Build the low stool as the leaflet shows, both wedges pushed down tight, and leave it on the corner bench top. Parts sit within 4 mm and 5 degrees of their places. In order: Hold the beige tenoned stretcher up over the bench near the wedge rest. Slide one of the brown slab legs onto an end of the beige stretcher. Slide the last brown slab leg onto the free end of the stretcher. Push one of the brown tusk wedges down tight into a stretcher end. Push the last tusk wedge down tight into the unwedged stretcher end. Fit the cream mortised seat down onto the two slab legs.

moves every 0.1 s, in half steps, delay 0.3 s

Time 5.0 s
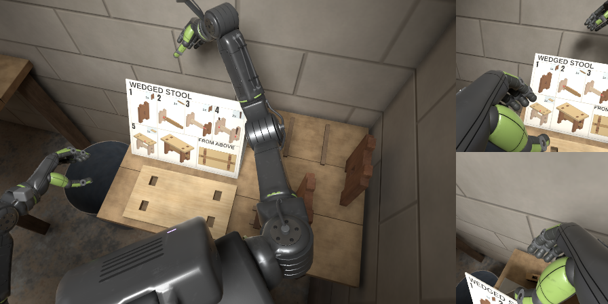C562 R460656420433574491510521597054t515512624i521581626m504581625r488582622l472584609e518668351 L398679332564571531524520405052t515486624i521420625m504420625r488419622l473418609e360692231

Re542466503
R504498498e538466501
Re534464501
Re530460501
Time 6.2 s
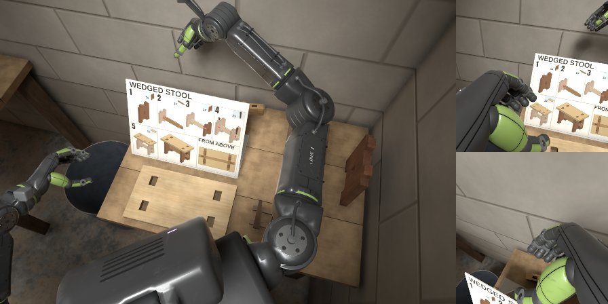C562 R460656420433573491510521597054t515512624i521581626m504581625r488582622l472584609e543645352 L398679332564571531524520405052t515486624i521420625m504420625r488419622l473418609e360692231

hold
R502500497
R509506496501500498500
R520516498505502496500
R539534497508502493500
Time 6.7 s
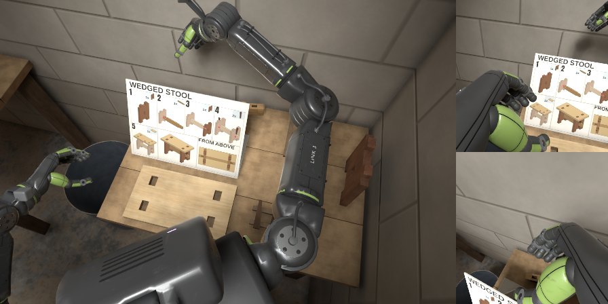C562 R460656420433573491510521597054t515512624i521581626m504581625r488582622l472584609e544642352 L398679332564571531524520405052t515486624i521420625m504420625r488419622l473418609e360692231

R554550494511502493500
R566562494514502492500
R572568495517502491500
R575568495518502489500e563518467
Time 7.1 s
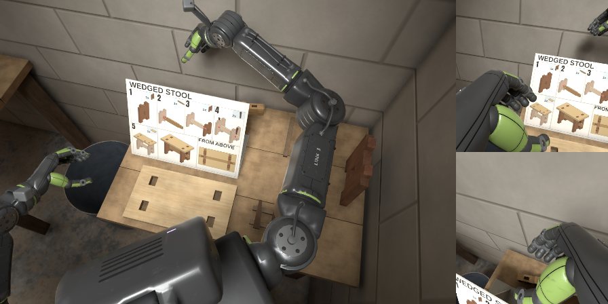C562 R466662420435576495512516598054t515512624i521581626m504581625r488582622l472584609e549644350 L397679332564571531524520405052t515486624i521420625m504420625r488419622l473418609e360692231

R573570494516502488500
R573570494516502488500
R570570494515502490500
R567578497513502494500
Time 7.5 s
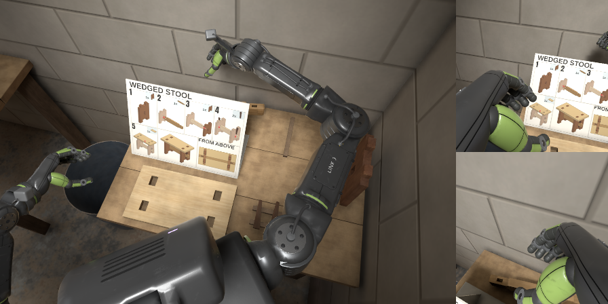C562 R482677420441581506515503599054t515512624i521581626m504581625r488582622l472584609e563650344 L398679332564571531524520405052t515486624i521420625m504420625r488419622l473418609e360692231

R556582500511500497500
R543590506506496501500
R528596512500494507500
R513596514495492513500e481524512
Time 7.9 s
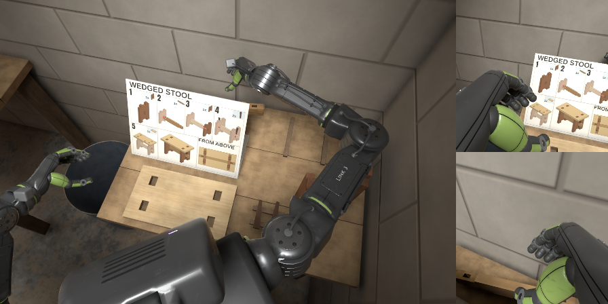C562 R497694420447583516516491598054t515512624i521581626m504581625r488582622l472584609e574654336 L398679332564571531524520405052t515486624i521420625m504420625r488419622l473418609e360692232

R500592516491490516500
R494576515492490514500
R496560511493494512500
R498536508495496509500
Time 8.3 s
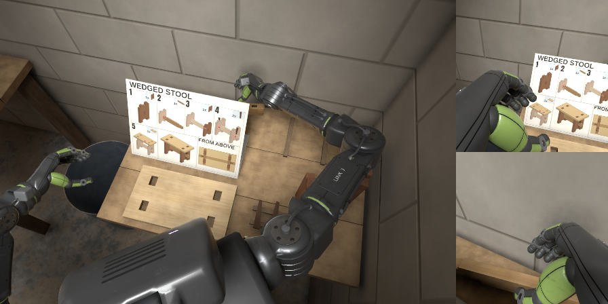C562 R502715423440579512511494599054t515512624i521581626m504581625r488582622l472584609e575659335 L398679332564571531524520405052t515486624i521420625m504420625r488419622l473418609e360692232

R499522502
R498510499499498502500
hold
hold
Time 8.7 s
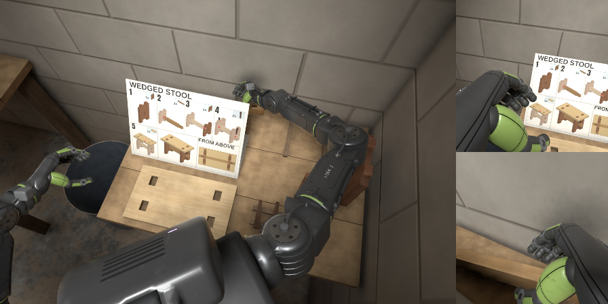C562 R501727425434575505506499600054t515512624i521581626m504581625r488582622l472584609e568664338 L398679332564571531524520405052t515486624i521420625m504420625r488419622l473418609e360692231

hold
hold
hold
R499494497
hold
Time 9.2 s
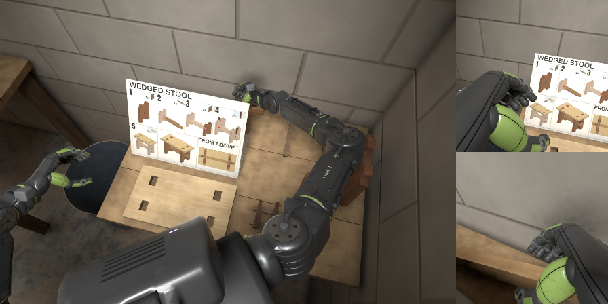C562 R501728426433575504506499600054t515512624i521581626m504581625r488582622l472584609e567666338 L398679332564571531524520405052t515486624i521420625m504420625r488419622l473418609e360692231

hold
hold
R492502502502502501500
R483510506
R472520509
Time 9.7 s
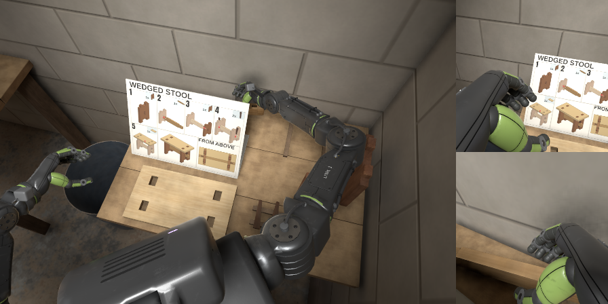C562 R501728426434575504506499600054t515512624i521581626m504581625r488582622l472584609e568666338 L398679332564571531524520405052t515486624i521420625m504420625r488419622l473418609e360692231

R467528509500502500500
R466532506
R467534502
R469532498
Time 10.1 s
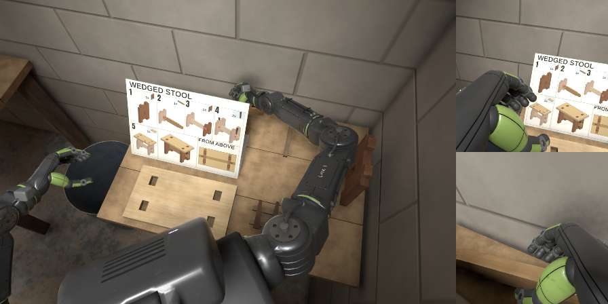C562 R496732428433574505507499600054t515512624i521581626m504581625r488582622l472584609e564668340 L398679332564571531524520405052t515486624i521420625m504420625r488419622l473418609e360692231

R471528497
R478522499
R484514500502500501500
R492506498
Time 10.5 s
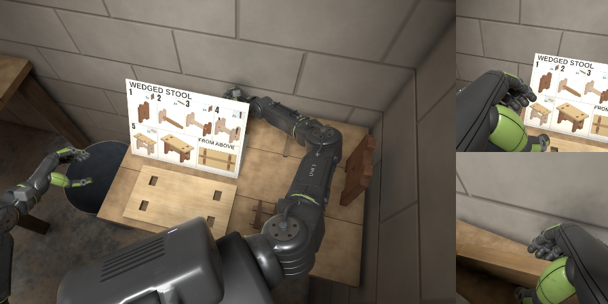C562 R489739428433574506507499600054t515512624i521581626m504581625r488582622l472584609e557672343 L398679332564571531524520405052t515486624i521420625m504420625r488419622l473418609e360692231

hold
hold
hold
R499498497t502515501i500492500m500494501
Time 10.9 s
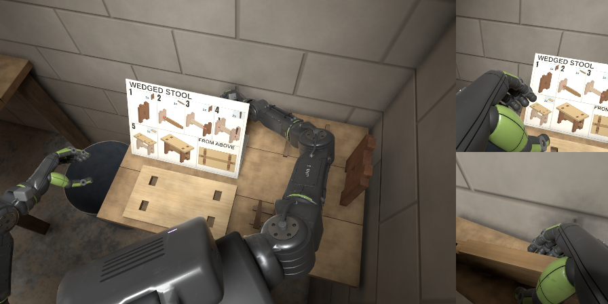C562 R486743429433574506507499600054t515512624i521581626m504581625r488582622l472584609e553675343 L398679332564571531524520405052t515486624i521420625m504420625r488419622l473418609e360692231

Rt501515500i502495501m499493500
Rt503523497i502489499m500490498
Rt503523494i501489498m500490497
Rt503522493i500489498m501490497
Rt503522492i500490497m500490496
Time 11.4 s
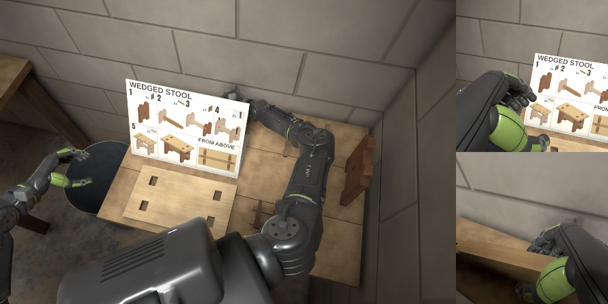C562 R486743429433574506507499600039t516522625i521576626m504577626r488582622l472584609e553675343 L398679332564571531524520405052t515486624i521420625m504420625r488419622l473418609e360692231

hold
Rt501522491
Ri499490498m501491497
hold
hold
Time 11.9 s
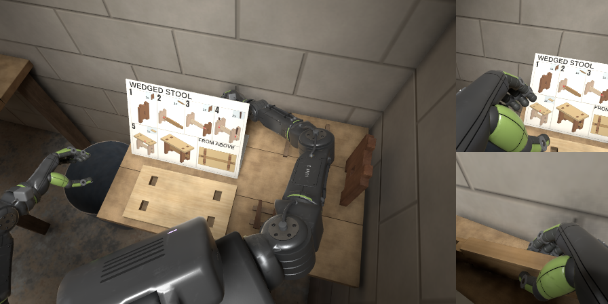C562 R486743429433574506507499600021t518534623i524570625m503570624r488582622l472584609e553675343 L398679332564571531524520405052t515486624i521420625m504420625r488419622l473418609e360692231

R509488496 L505498499502502501500
R522478494 L511500502502504504500
R538460494 L517500503503504506500
R545444489 L523498504503506506500
R543426486500502500500 L530500508504510509500
R529414482500504500500 L535502511506512513500
